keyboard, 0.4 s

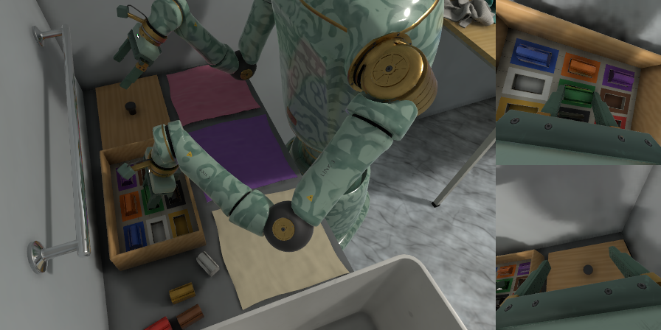R -343 605 763, -71 65 -27, -35 -1 94, 110. L -246 735 451, -42 91 -4, -31 -10 94, 50. Base. Camera 782, 0 81 59, 100 1 0

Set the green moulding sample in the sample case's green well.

L> f9 s1 x4
